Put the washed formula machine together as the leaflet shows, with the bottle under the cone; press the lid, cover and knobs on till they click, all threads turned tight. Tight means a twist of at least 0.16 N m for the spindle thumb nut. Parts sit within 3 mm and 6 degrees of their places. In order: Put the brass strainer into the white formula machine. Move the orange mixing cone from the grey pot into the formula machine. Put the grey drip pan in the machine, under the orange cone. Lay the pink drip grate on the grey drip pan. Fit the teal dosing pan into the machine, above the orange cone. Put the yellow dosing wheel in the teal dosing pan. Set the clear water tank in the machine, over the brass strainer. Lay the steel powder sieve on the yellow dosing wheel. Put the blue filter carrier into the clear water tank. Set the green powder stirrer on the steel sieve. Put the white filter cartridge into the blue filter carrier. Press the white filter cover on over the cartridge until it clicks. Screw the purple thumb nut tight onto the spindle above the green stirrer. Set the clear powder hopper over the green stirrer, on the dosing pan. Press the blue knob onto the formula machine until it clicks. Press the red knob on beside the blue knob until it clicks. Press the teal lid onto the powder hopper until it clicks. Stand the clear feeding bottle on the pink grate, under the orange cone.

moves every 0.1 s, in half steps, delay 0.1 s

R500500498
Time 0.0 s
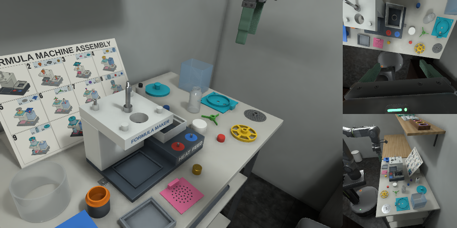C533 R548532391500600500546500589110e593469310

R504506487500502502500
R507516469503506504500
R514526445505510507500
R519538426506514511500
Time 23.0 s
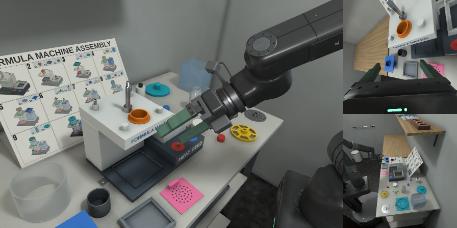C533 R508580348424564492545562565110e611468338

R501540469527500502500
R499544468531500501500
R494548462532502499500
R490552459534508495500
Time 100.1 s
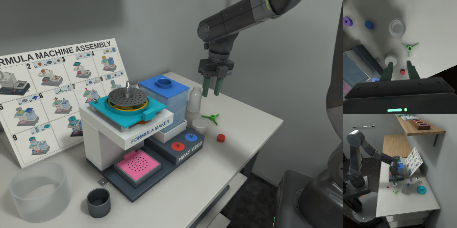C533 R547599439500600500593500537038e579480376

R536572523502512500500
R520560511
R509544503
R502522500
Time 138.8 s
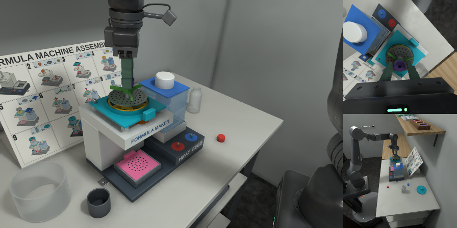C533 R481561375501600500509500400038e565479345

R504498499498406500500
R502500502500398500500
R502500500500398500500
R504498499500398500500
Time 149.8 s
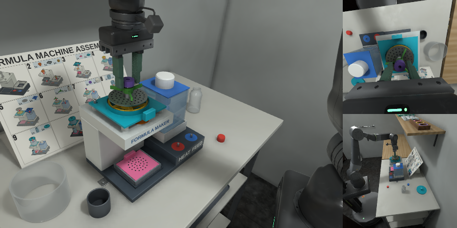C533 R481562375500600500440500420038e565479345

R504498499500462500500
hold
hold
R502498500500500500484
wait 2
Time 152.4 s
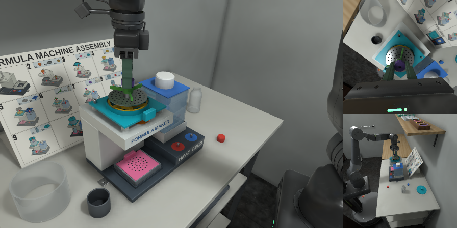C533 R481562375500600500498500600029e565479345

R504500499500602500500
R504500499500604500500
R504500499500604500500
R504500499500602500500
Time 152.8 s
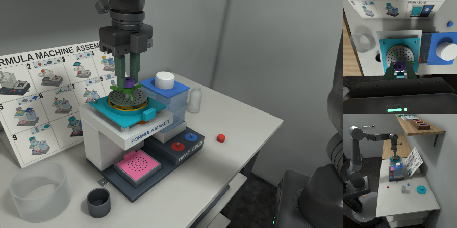C533 R481562375500600500569500572029e565479345

R504500497500602500500
R504500497500604500500
R504500497500604500500
R504500497500602500500
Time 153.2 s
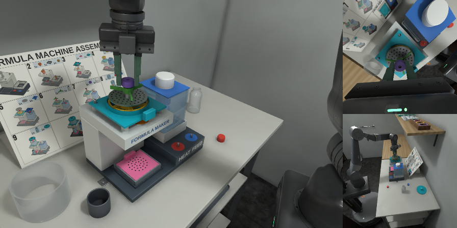C533 R481562375500600500600500503029e565479345

R504500497500602500500
R504500497500602500500
R504500497500604500500
R502500498500604500500
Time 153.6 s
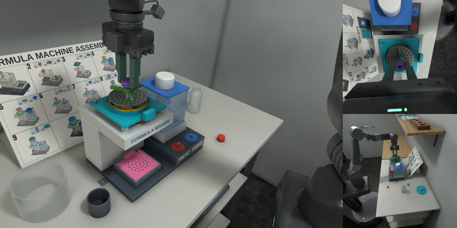C533 R481562375500600500574500433029e565479345

R502500498500602500500
R502500498500580500500
R502500500500538500500
R502500500500510500500
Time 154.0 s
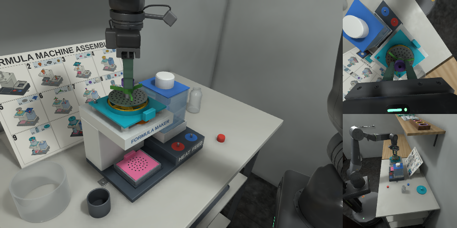C533 R481562375500600500512500401029e565479345

hold
hold
R502500500500500500510
hold
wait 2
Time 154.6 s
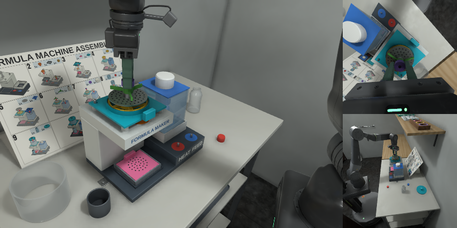C533 R481562375500600500507500400029e565479345

hold
hold
R504498499500476500500
R504498499500434500500
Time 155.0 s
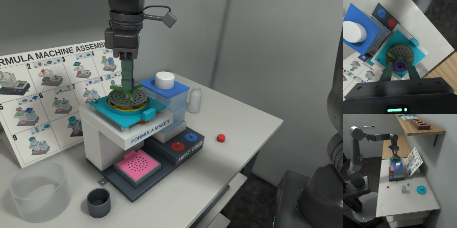C533 R481562375501600500509500400039e565479346

R502498500500406500500
R502498500500400502500
R502498500500398502500
R504498499500396500500
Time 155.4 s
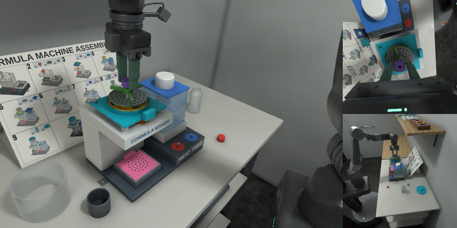C533 R481562375500600500570500429039e565479345

R502498500500398500500
R502498500500398500500
R502498500500398500500
R502498500500396500500
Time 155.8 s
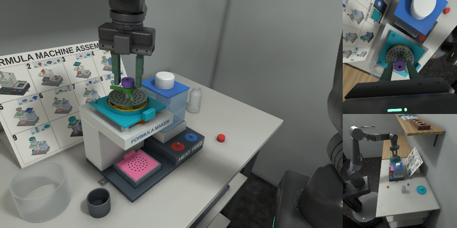C533 R481562375500600500600500498039e565479345

R502498500500396500500
R504498499500398500500
R504498499500398500500
R502498500500398500500
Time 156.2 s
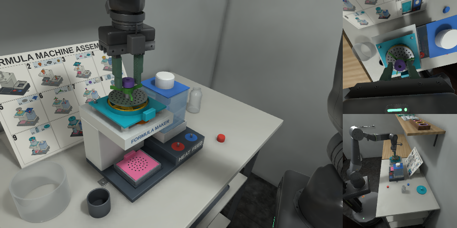C533 R481562375500600500572500569039e565479345

R502500500500398500500
R502500500500396500500
R502498500500396500500
R502498502500398500500
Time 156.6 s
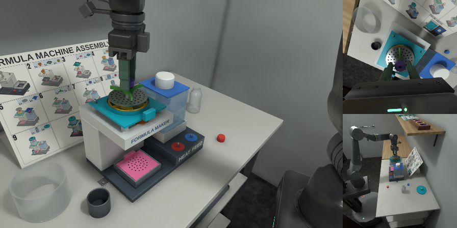C533 R481562375500600500503500600039e565479345

R504498501500398500500
R504498499500398500500
R502498500500398500500
R502498500500396500500
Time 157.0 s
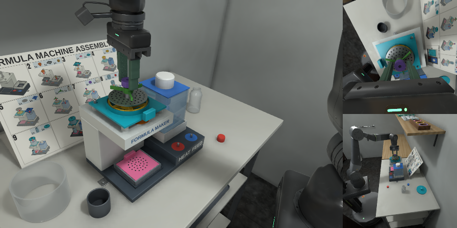C533 R481562375500600500432500574039e565479345

R502498500500396500500
R504498499500398502500
R504498499500398502500
R504498499500398500500
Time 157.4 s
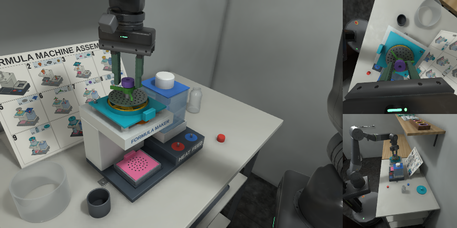C533 R481562375500600500400500505039e565479345

R502500500500398500500
R502500500500396500500
R502498500500396500500
R502498500500398500500
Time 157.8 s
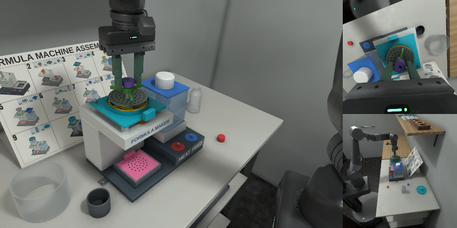C533 R481562375500600500426500433039e565479345

R502498500500422500500
R504498499500462500500
hold
hold
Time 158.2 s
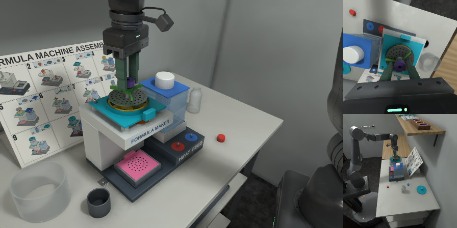C533 R481562375501600500463500407039e565479345

R502498500500500500484
hold
hold
hold
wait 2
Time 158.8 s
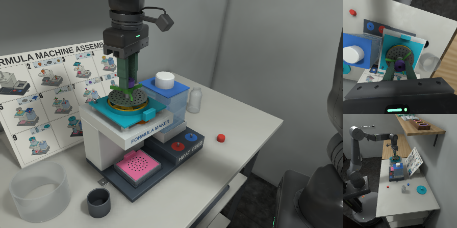C533 R481562375501600500463500407028e565479345

R502498500500524502500
R502498500500564502494
R502498500500592500500
R502498500500602500500
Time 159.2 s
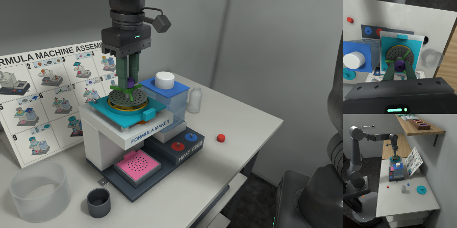C533 R481562375500600500443500418027e565479345

R502498500500604500500
R502498500500604500500
R502498500500602500500
R502498502500602502500
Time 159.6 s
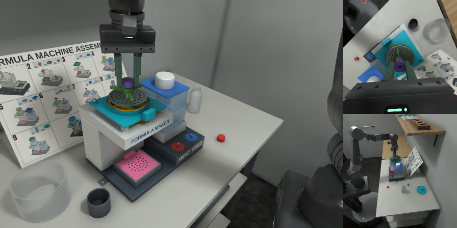C533 R481562375500600500402500481027e565479345

R504498501500604502500
R504498499500604500500
R504498499500602500500
R504498499500602500500
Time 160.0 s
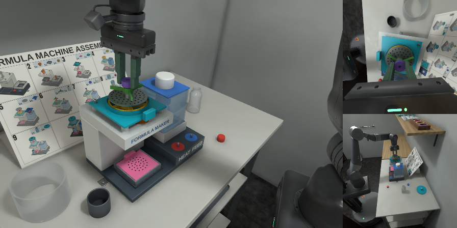C533 R481562375500600500417500555027e565479345

R504498499500602500500
R504498499500604500500
R504498499500604500500
R504498499500602500500
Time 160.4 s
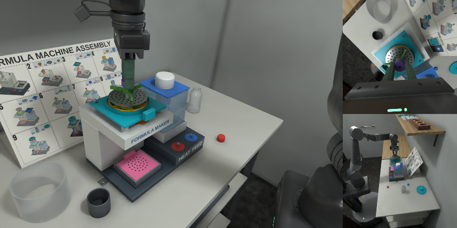C533 R481562375499600500479500598027e566479345

R504498499500602500500
R504498499500604500500
R504500499498604500500
R504500499498602500500
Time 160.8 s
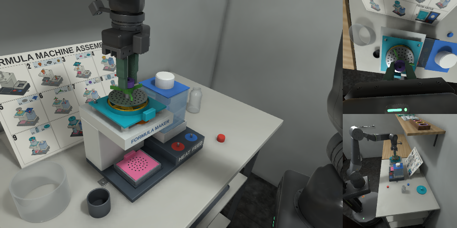C533 R481562375500600501554499584027e565479345

R504500499500602500500
R504500499500602500500
R504500499500604500500
R504500499500604500500
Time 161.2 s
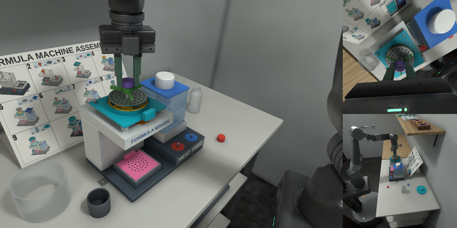C533 R481562375500600501597500523027e565479345

R504500499500602500500
R504500499500602500500
R504500499500604500500
R504500499500604500500
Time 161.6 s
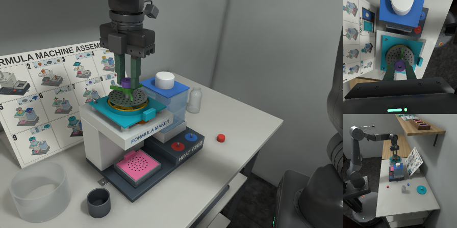C533 R481562375501600500585500448027e565479345

R504500499500602500500
R504500499500602500500
R504500499500580500500
R504500499500538500500
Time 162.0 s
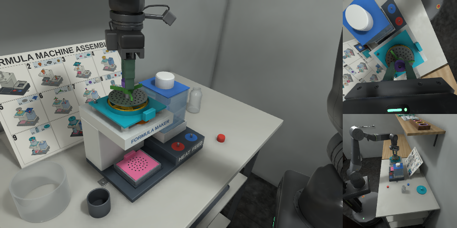C533 R481562375500600500524500403027e565479345

R504500499500510500500
hold
hold
R504500499500498500511
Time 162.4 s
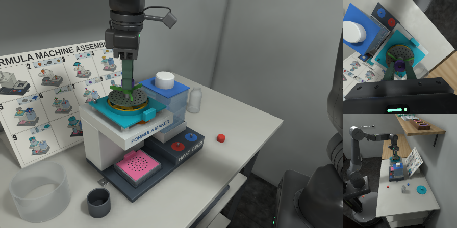C533 R481562375500600500507500400027e565479345

hold
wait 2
R502498500500500500500
hold
R500498500500476500500
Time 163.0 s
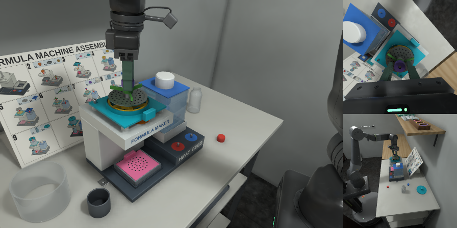C533 R481562375500600500507500400038e565479345

R502498500500434500500
R504498499500408500500
R504498499500398500500
R502498500500396500500
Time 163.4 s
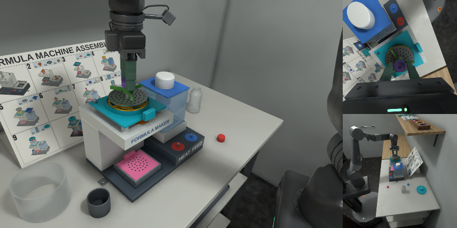C533 R481562375500600500546500411038e565479345

R502498500500398500500
R502498500500398500500
R502498500500398500500
R502498500500398500500
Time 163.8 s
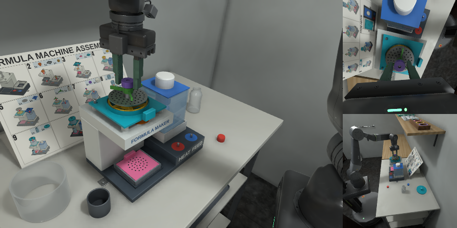C533 R481562375500600500595500470038e565479345

R502500500500396500500
R504500499500396500500
R504498499500398500500
R502496502500398500500
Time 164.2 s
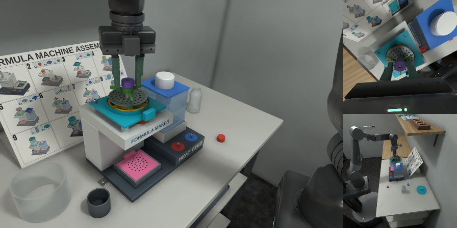C533 R481563375500600501589499545038e565479345

R502498502500398500500
R502500500500398500500
R502498500500396500500
R502498500500396500500
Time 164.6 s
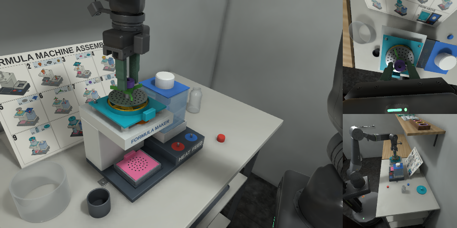C533 R481562375500600501532500595038e565479345

R502498500500398500500
R504498499500398500500
R504498499500398500500
R502498500500396500500
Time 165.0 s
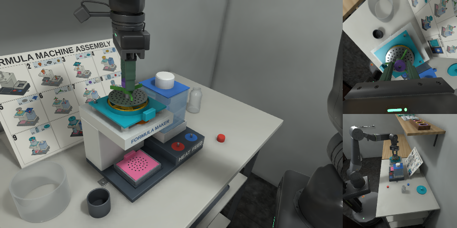C533 R481562375500600500456500590038e565479345

R502498500500396500500
R502500500500398500500
R504498499500398500500
R502498500500398500500
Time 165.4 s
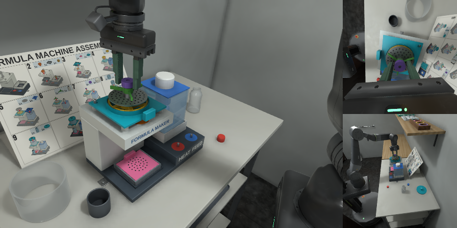C533 R481562375500600500406500533038e565479345

R502498500500398500500
R504500499500396500500
R504498499500396500500
R502498500500398500500
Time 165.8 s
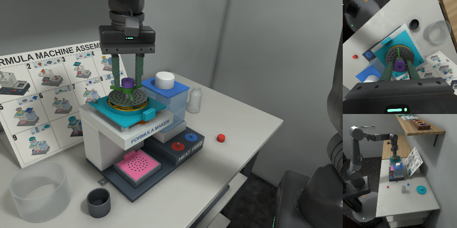C533 R481563375500600500409500458038e565479345

R502498500498398500500
R502498500498420500500
R504498501500462502500
hold
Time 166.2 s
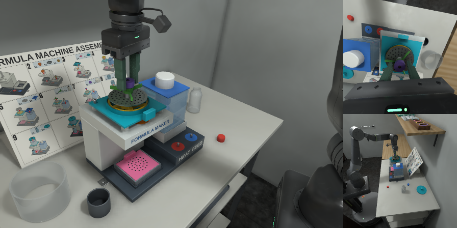C533 R481562375501600499459500409038e565479346

R502498500500500500500
R500498500500500500481
hold
R504498499
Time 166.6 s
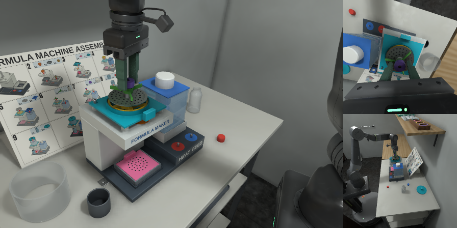C533 R481562375500600500463500407038e565479345

hold
hold
hold
R502498500500524500500
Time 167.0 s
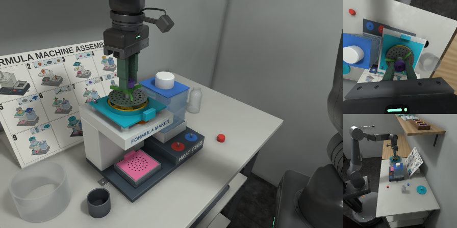C533 R481562375500600500463500407028e565479345

R502500500500568500500
R502500500500598500500
R502500500500608500500
R502500500500608500500
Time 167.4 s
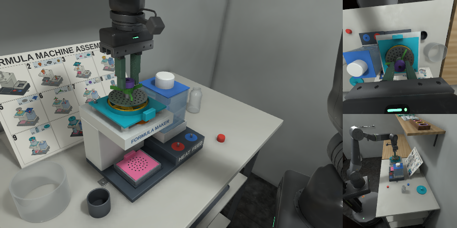C533 R481562375500600500427500431028e565479345

R502500500500608500500
R502500500500608500500
R502500500500608500500
R504500499500610500500
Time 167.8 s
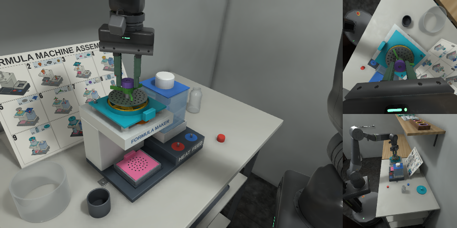C533 R481562375500600500400500506028e565479345

R504500499500610500500
R504500499500608500500
R504500499500608500500
R504500499500608500500
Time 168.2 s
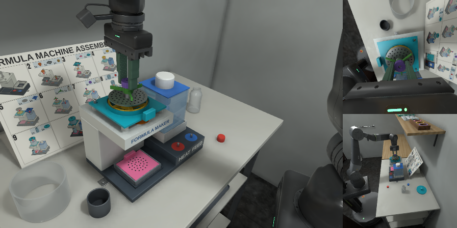C533 R481562375500600500437500577028e565479345

R504500499500608500500
R504500499500610500500
R504500499500610500500
R504500499500608500500
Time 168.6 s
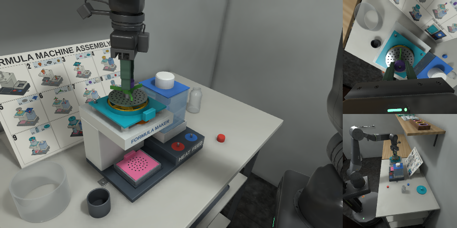C533 R481562375500600500513500599028e565479345

R504500499500608500500
R504500499500608500500
R504500499500608500500
R504500499500610500500
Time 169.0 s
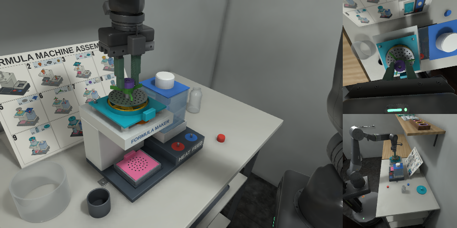C533 R481563375500600500581500558028e565479345

R504500497500610500500
R504500497500592500500
R504500497500564500500
R504500497500546500500
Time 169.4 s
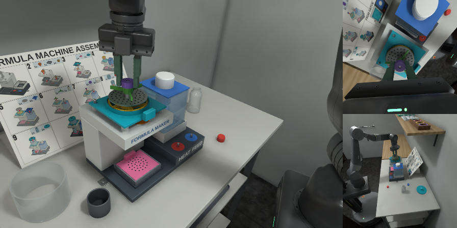C533 R481563375500600500599500484028e565479345

R504500497500540500500
R504500497500538500500
R504500497500538500500
R504500497500538500500
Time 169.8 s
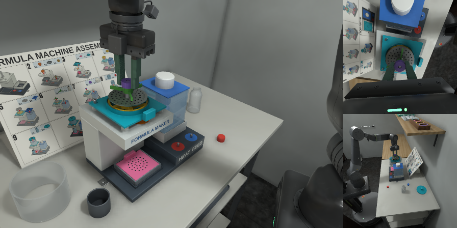C533 R481563375501600500589499454028e565479345

R504500497500538502500
R504500497500538502500
R502500498500540500500
R504498497500540500500
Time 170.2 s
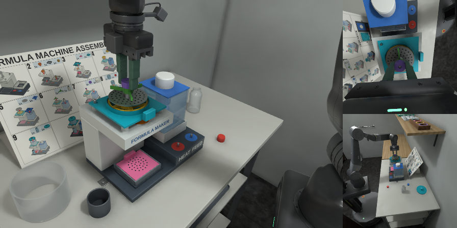C533 R481563375500600500572500430028e565479345

R504498499500540500500
R504498499500540500500
R504498499500538500500
R504498497500538500500
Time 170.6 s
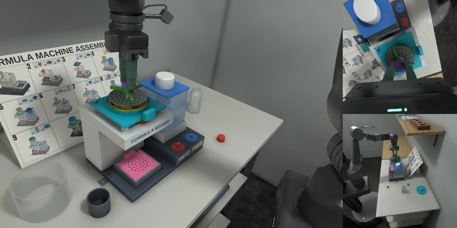C533 R481563375500600500548500412027e565479345

R504498499500540500490
R504498499500530500500
R502498500498518500500
R502498500500494500500
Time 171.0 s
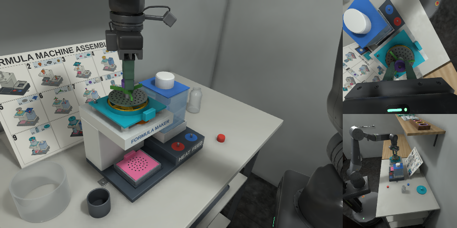C533 R481563375500600500526500403027e565479345

hold
hold
hold
hold
R502498500500514500500
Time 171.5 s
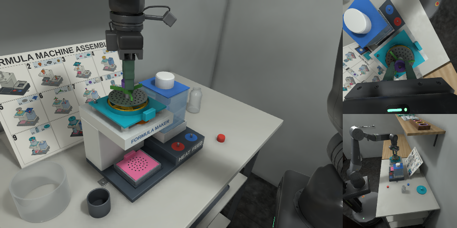C533 R481563375500600500528500404027e565479345

R502498500500526500500
R502498500500522500500
hold
hold
